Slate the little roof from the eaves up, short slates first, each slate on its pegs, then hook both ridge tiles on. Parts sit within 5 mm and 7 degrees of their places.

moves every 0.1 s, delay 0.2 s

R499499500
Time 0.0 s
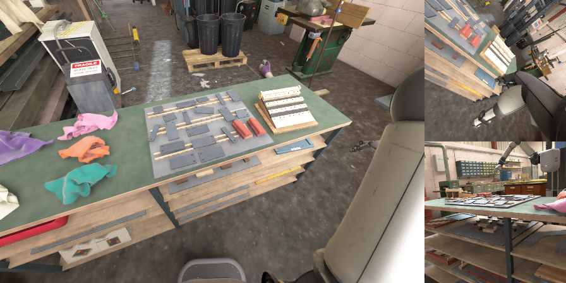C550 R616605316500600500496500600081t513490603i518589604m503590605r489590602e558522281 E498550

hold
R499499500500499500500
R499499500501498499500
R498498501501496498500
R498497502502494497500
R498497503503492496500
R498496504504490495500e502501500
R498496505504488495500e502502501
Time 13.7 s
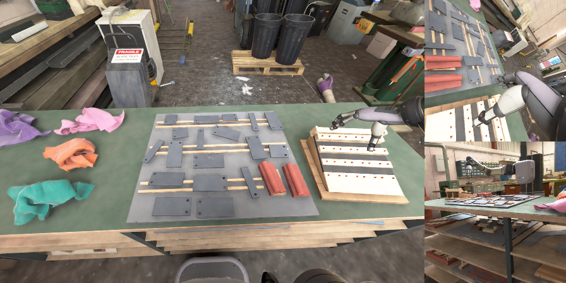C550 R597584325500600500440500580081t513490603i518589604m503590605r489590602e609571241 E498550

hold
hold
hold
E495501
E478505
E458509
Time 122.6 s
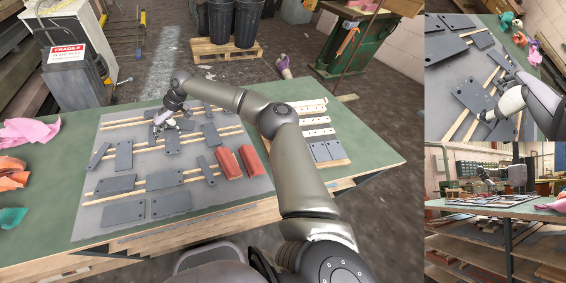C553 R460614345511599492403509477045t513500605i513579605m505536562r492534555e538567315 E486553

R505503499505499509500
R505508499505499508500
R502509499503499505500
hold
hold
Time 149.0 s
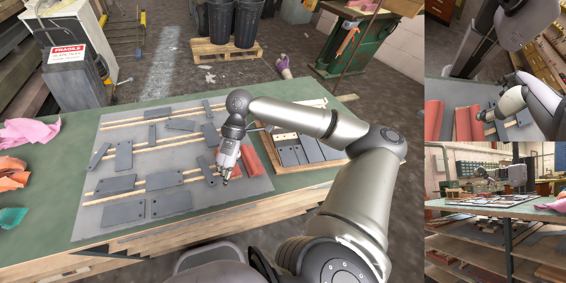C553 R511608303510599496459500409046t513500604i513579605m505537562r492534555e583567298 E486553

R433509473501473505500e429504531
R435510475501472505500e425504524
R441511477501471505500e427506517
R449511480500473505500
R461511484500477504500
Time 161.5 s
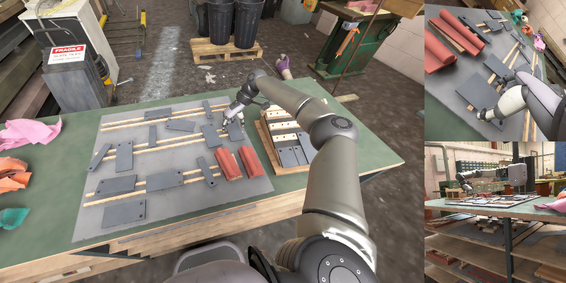C553 R521622361513599490403511476045t513500605i513579606m505537558r491536550e569571308 E486553

R499496499r500499503
R500493499
R500489499e501500500
R500485499
R499483499
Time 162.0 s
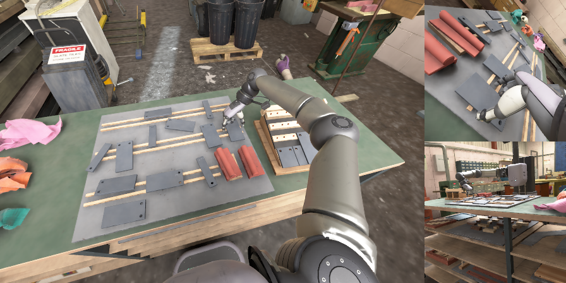C553 R521621361513599490403511476045t513500605i513579606m505536562r492534555e569570308 E486553

R499483499
R499488499
hold
hold
hold
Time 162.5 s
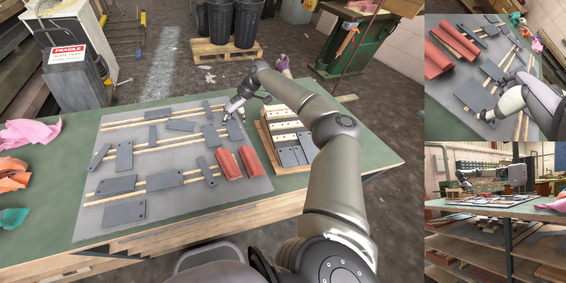C553 R521616361513599490403511476045t513500605i513579606m505536562r492534555e569569308 E486553

R500497499501500502500
R500495498503500504500
R501496498506501508500
R502500497507501510500
R502505497507500510500
R502509498505500507500
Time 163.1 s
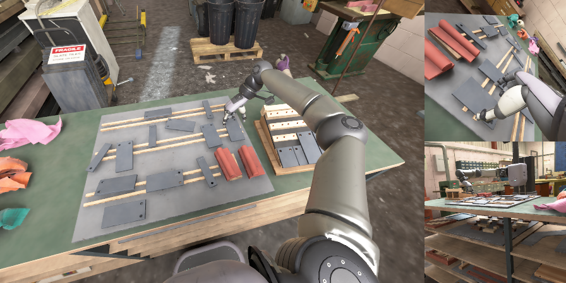C553 R522615361508600494403506477045t513500605i513579606m505536562r492534555e571569306 E486553

R501507499503500504500
R500504499
R499501499
hold
hold
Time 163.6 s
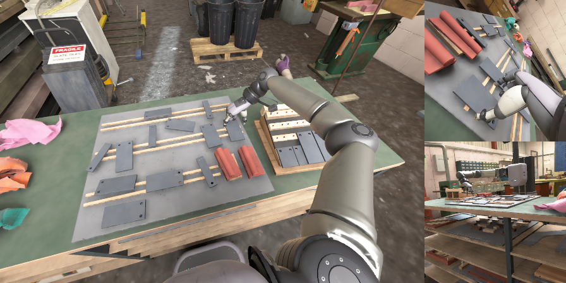C553 R522617361500600500403499477045t513500605i513579606m505536562r492534555e576571303 E486553

hold
hold
hold
R499500500
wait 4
R501503499
R502507499501501500500
R503511499
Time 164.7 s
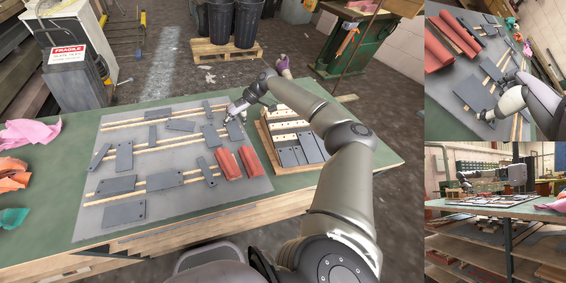C553 R522618361500600500403499477045t513500605i513579606m505536562r492534555e576571304 E486553

R502511499
R501511499
R499511499
R499509499
R499506499
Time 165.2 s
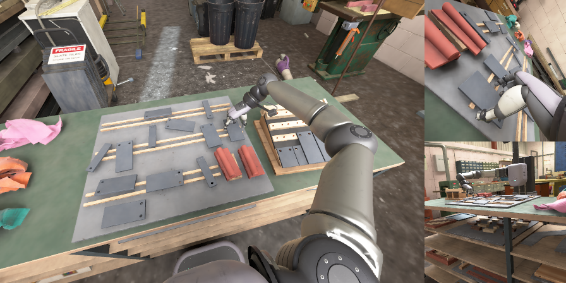C553 R523622361500600500402500478045t513500605i513579606m505536562r492534555e577572303 E486553

hold
hold
R499500499
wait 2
Rt500504500i500497500
hold
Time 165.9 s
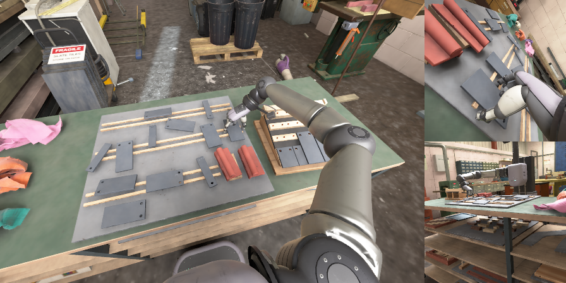C553 R523625361500600500402500478045t513500605i513579606m505536562r492534555e577573303 E486553

hold
Rt500503500i500497500
Rt500503500
Rt500503500i500497500
Rt500503500i500497500
Rt500499500i500501500
Rt500507500i500493500m500500499r500500499
Rt500515499i501485499m500500497r500500497
Rt501520498i502480498
Rm500500497
Rt501521497i501479497m500500497r500500498
Rr500500498
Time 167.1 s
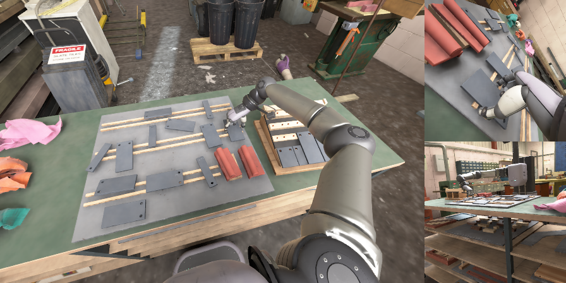C553 R523625361500600500402500478035t513507605i513572606m505536559r492534553e577573303 E486553

Rm500500497r500500498
Rr500500498
R500497499
R500494499m500500498r500501498
R500488499
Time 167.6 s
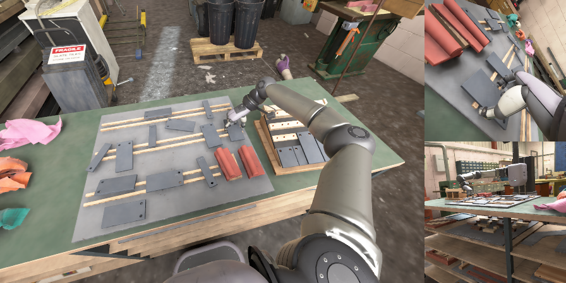C553 R523625361500600500402500478034t513507605i512572605m505536556r492534550e577573303 E486553

R500479498
R502468497m500501499r500501498
R505457494e507489495
R513449489500501500500
R523445482
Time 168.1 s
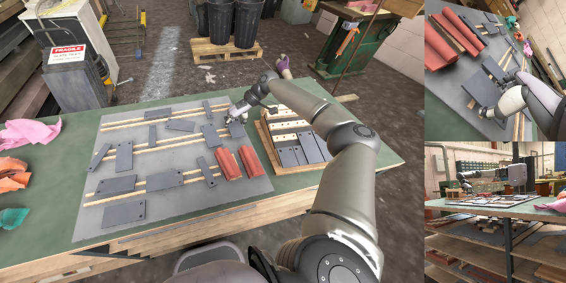C553 R523618361499600500402500478035t513507605i512572605m505537554r492535548e577571303 E486553

R534449474500502500500
R543457468500502500500
R550468463500502500500
R554478460500502500500
R556486459500502500500
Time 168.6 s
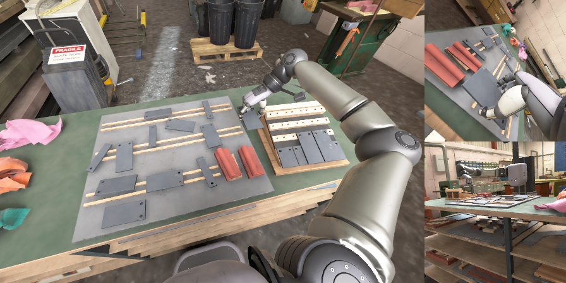C553 R536598352499600501402500480035t513507605i512572605m505537553r492535547e586566295 E486553

R557493459500502500500
R557502460499502500500
R556511462499502500500
R549522469499502500500
R537532479500502500500
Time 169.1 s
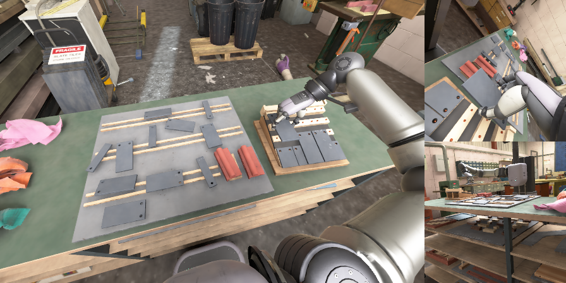C553 R559595336499600501401499483035t513507605i512572605m505537553r492535547e600568276 E486553

R523535490
R511531498t500521497i503480498m500501499r500501500
R504522501
R500511502
hold
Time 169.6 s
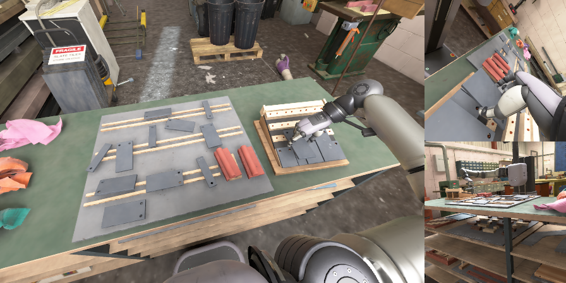C553 R572607329499600501401499485035t513507605i513572605m505538553r492536547e605572263 E486553

hold
hold
R499500500503502499500
R499502500505503499500
R499505500505503499500
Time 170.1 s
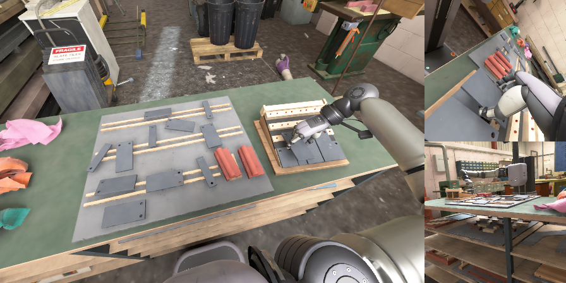C553 R572609330499600501401499485035t512507604i514572606m505538552r492536547e605573264 E486553

R499507501
R499509501
R499508502501500499500
R499506501t502521497
R500504501
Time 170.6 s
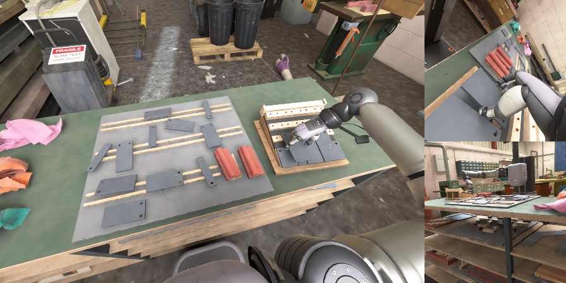C553 R572612330500600506401501488035t512507604i514572606m505538552r492536547e605573261 E486553

hold
hold
hold
hold
R499499500t501510500i500490500
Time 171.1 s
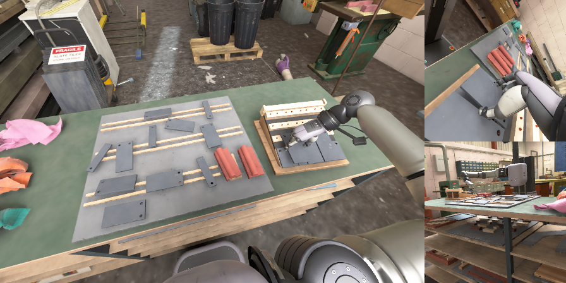C553 R572614331501600506401502488035t512508604i514572606m505538552r492536547e605573261 E486553

Rt499500500i500499500
Rt500498500i500501500
Rt500498500i500503500
Rt500497500i500504500
Rt500494500i500505500m500499502r500499502
Rt500495500m500498506r500498505
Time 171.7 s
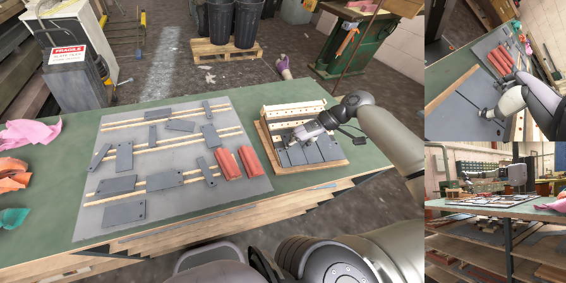C553 R572614331501600506401501488039t512505605i513575606m505538552r492536547e605573262 E486553

Ri499501500m500498506r500498505
Ri499500500m500499506r500498505
R499499499m500500505r500499504
R499497499
R499495498r500500502
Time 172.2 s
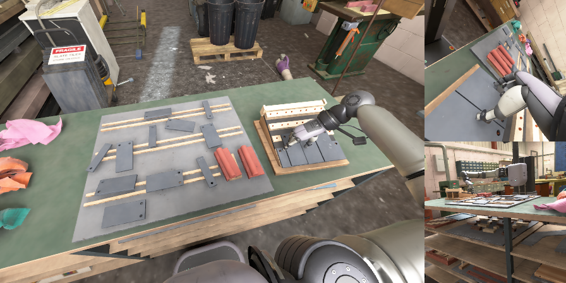C553 R573614331501600506401502488045t512499605i513578606m505536559r492534553e605573262 E486553

R499491498
R500485497
R500480496
R500479495
R499483496
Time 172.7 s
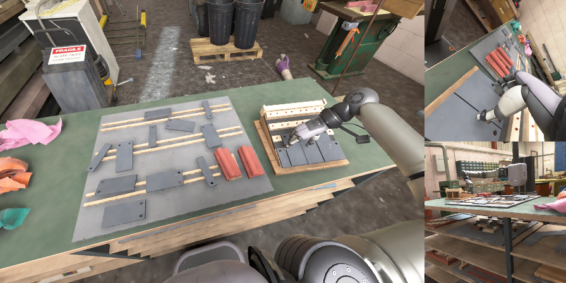C553 R573611330501600506401502488046t512499605i512578606m505536562r492534555e605573261 E486553

R499490497
hold
hold
hold
R492499501t500508500i500493500
R484498502t500512500i500489500
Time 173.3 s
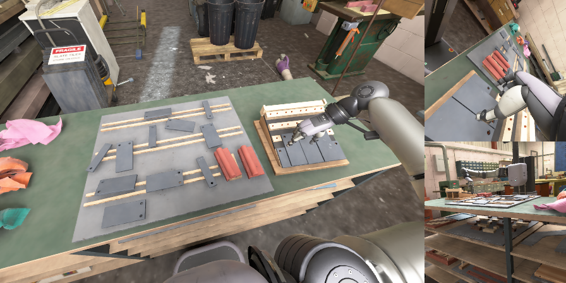C553 R573606329501600506401502488046t512499605i512578606m505536562r492534555e605573260 E486553

R471499505
R459501507t500510500i500491500
R445503510t501503500i501497500
R434504511t500499500i500497500
R425505513t500502500i500498500
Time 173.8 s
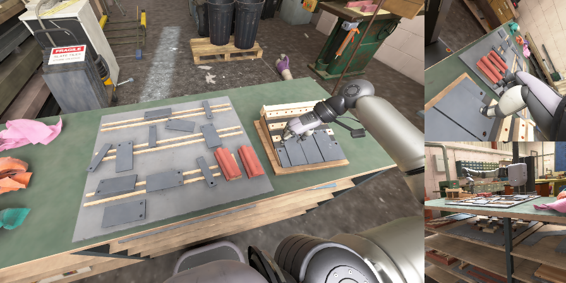C553 R563606331501600506401502488027t512512605i512566606m505536562r492534555e605573263 E486553

R420506513t500503499i500494499
R418507514t501512498i501486497m500500498r500501498e477494547
R418507514501499501500t500502500i500498500m500500501r500500501e472496548
R417506514i500504501m500500501r500500501e466498550
R417506514502499502500i499508501
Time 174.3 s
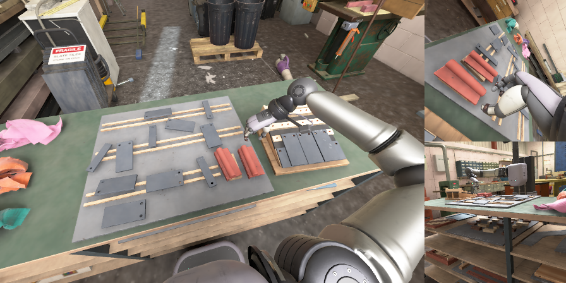C553 R532608337502600506401502488016t513518604i513557604m505536561r492534554e599569278 E486553

R417506514503498502500
R417507514
R418508514503498501500
R417507514503498501500e440499538
R418508514504498501500e435501534
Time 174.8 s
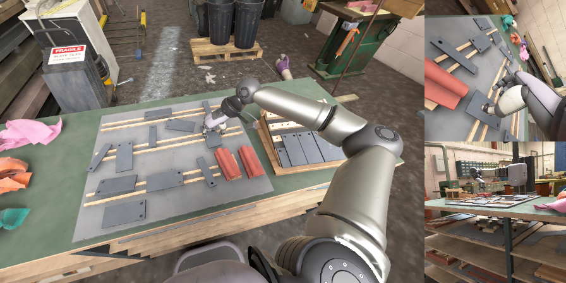C553 R498612343500600508401501486022t513515605i512564605m505536562r492534556e582568299 E486553

R417508514504497502500e430503529
R418508514504497502500e427504523
R419509514504497502500e425506516
R426509513504497502500e429508509
R435509511504497502500e436511503
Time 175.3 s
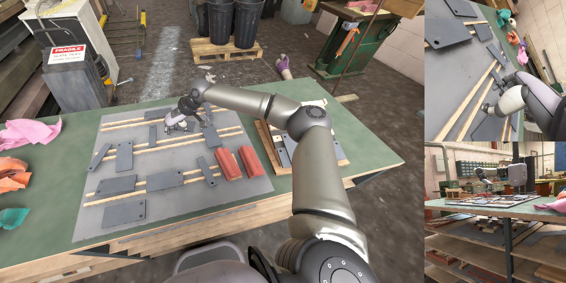C553 R464615349498599512402500482022t512515605i512564605m505536562r492534556e555567313 E486553

R451509508504498501500
R466508506503499501500
R482505503
R492502501
hold
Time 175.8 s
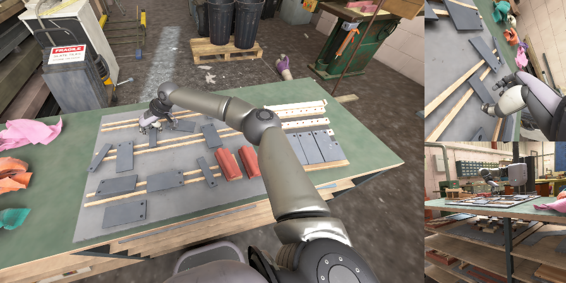C553 R442620353496599516402499478022t512515605i512564605m505536562r492534556e530571315 E486553

hold
hold
R500505501
R500510501501499499500
R499514501
R499513500
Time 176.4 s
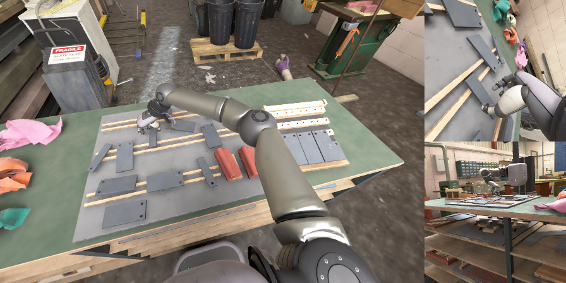C553 R441621353495599517402499478022t512515605i512564605m505536562r492534556e527573315 E486553

R499509500500500500500
R500506499
hold
hold
hold
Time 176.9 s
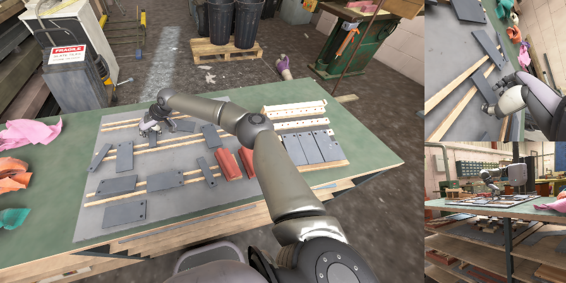C553 R440625354496598517403499478022t513515605i512564605m505536562r492534556e526574315 E486553

hold
Rt500506500i500495500
hold
Rt500506500
Rt500505500i500495500
Rt500504500
Rt500504499r500500499
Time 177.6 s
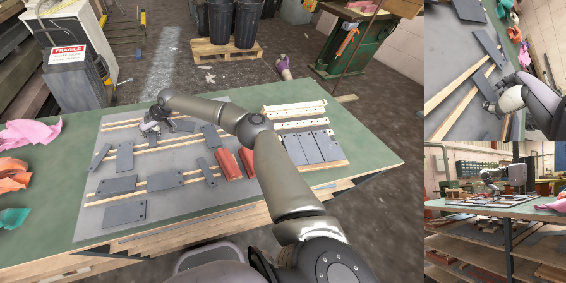C553 R440626354496598517403499478015t513520605i512560605m505536562r492534556e526575315 E486553

Rt501511497i502489497m500500498r500500498
Rt502518494i503482494m500500497r500500497
Rt502519494i503481494
Rt502520494i503481494m500500497r500500498
Rm500500497r500500498
Rr500500498
R500498499m500500497r500500498
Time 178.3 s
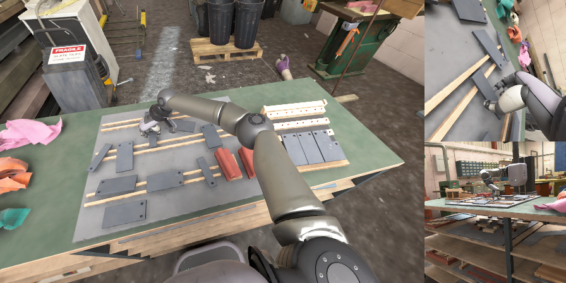C553 R440626354496598517403499478012t513523604i513558605m505536559r492534553e526575315 E486553

R500495499
R503490498m500500497r500500498
R509484497
R519479494
R532476492501501500500m500501499r500501498
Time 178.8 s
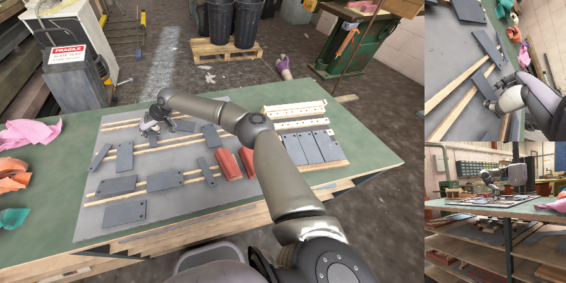C553 R441625354496598517403499478012t513523604i514558605m505536555r492534550e527574315 E486553

R544477489502501501500e552487501
R555479487502501501500e563488496
R561481485502501501500e566490491
R564483484t503520494m500501499r500501499e567492485
R565485484501501500500e565494480
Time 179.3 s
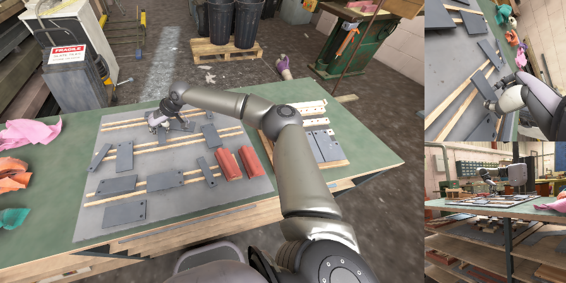C553 R454616351495598519402499479012t513523604i514558605m505537553r492535548e544568315 E486553

R566488484501501500500e563497475
R567489484501501500500e560501471
R567490484501501500500
R567490484501501500500
R566491484501501499500
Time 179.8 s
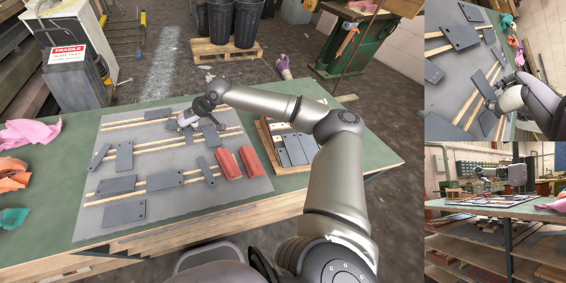C553 R481610345494598521402499480013t514523605i514558605m505538553r492536547e571566307 E486553

R566492484501501499500
R566493484501501500500
R567493485501501500500
R567493485502501500500
R567494485
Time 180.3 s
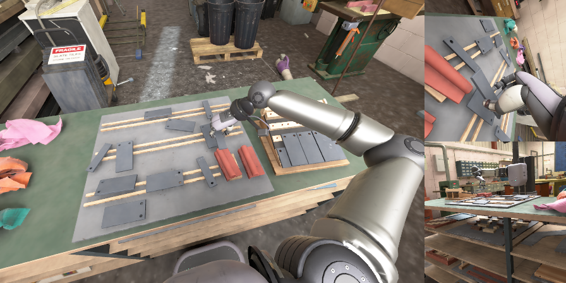C553 R509607338495597523402499482013t514523605i514558605m505538553r492536547e591567289 E486553

R567495485
R567497486501501500500
R567499486502501500500
R563501487502501500500
R557505489502501500500e508507463
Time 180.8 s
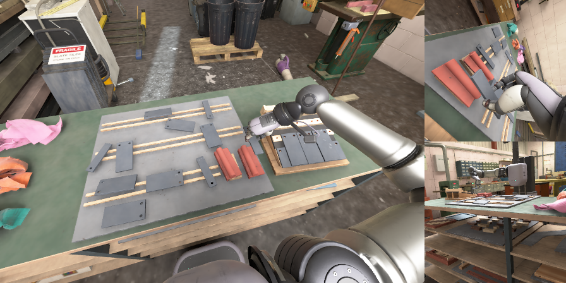C553 R537605332494597525401499483013t514523605i514558605m505538553r492536547e603571268 E486553

R544509493e505503472
R530513497501501499500
R516511499
R506507500
hold
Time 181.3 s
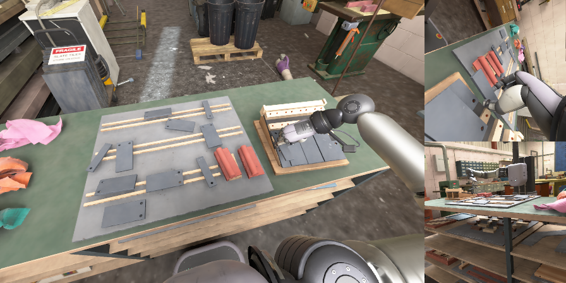C553 R559607329494596528401499484013t514523605i514558605m505538553r492536547e606574254 E486553

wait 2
R499499500
hold
R499502501501501500500
R499507501503502500500
R499510501504502499500
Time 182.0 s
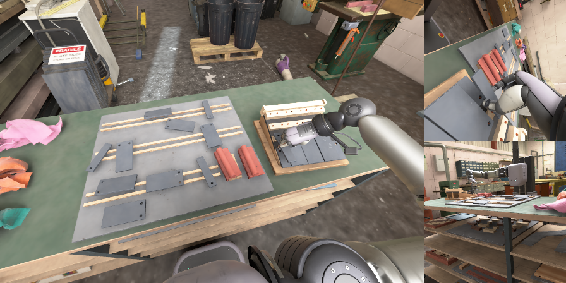C553 R561609329495596528401499485013t514523605i514558605m505538553r492536547e607574253 E486553

R499510501t503520493i501481494
R499508502
R499506502
R500504501
hold
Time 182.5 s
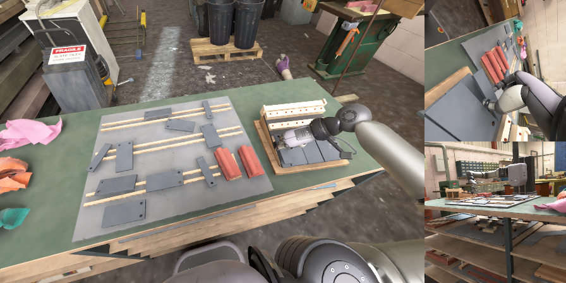C553 R561613329496595532401501487012t515523605i512558605m505538553r492536547e607575251 E486553

hold
Rt500519494
hold
hold
Rt500510498i501490498
Rt501500500i500500501
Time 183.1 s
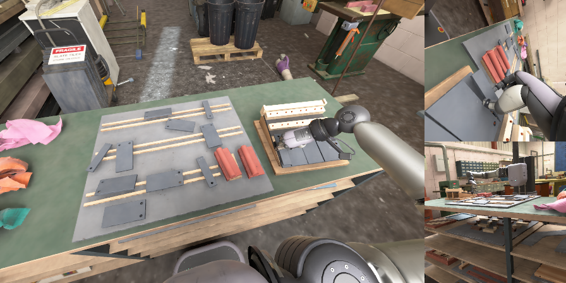C553 R561614330496595532401501486012t515524604i512558605m505538553r492536547e607575251 E486553

Rt501499500i500502500
Rt500497500i500502500
Rt500496500i500503499
Rt499492500i500505500m500499502r500499502
Ri501503500m500499506r500499504
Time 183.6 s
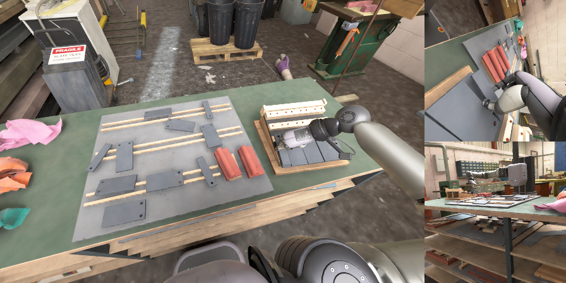C553 R562614330496595532401501487015t515522605i512561606m505538553r492536547e607575251 E486553

Rt499495500m500498506r500498505
Rt499498500m500499506r500499505
Rt499500500m500500505r500499505
hold
R499499500
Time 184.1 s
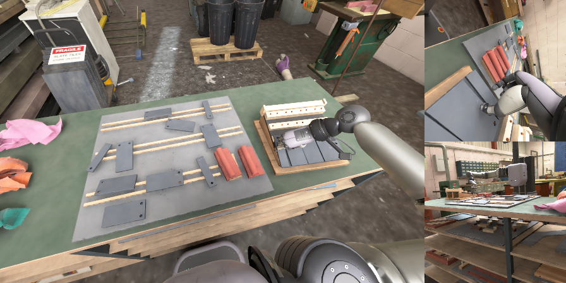C553 R562614330496595532401501487023t514515605i513564606m505536559r492534552e607575251 E486553

R499497500
R498494499
R495490497
R489486495499500500500
R478484492497499500500
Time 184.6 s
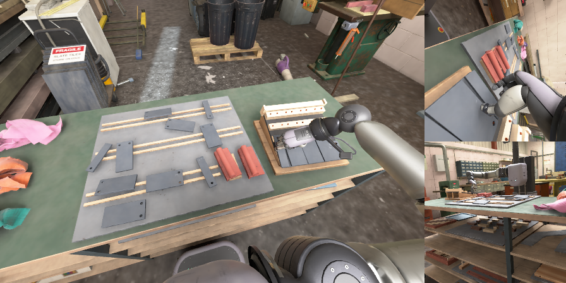C553 R561613329496595532401501487023t513515605i513564606m505537562r492533555e607575251 E486553

R464484490494497500500
R451487488492496499500
R440491487491496499500
R433495486491496499500
R430498485491496499500
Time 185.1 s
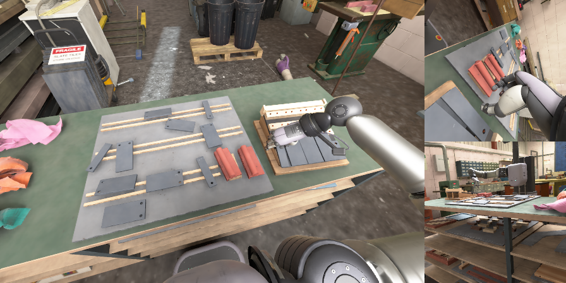C553 R546607325496597524401500483023t513515605i513564606m505537562r492533555e606573258 E486553

R429501485492497499500
R429503485492497499500
R429505486492496499500
R430508486491496499500
R435513487491496499500e465496552
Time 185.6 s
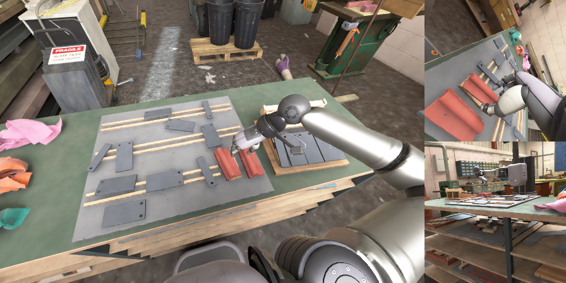C553 R520607319497599513402500479023t513515605i513564606m505537562r492533555e601570273 E486553

R444519489491496499500
R459521492493497499500
R475522495
R487517497498499500500
R495510498
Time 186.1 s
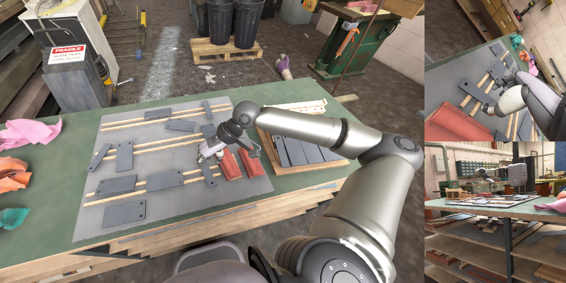C553 R497614315499600501404499473023t513515605i513564606m505537562r492533555e588568293 E486553

R498504499
hold
hold
hold
R500504498
R500508498500500499500
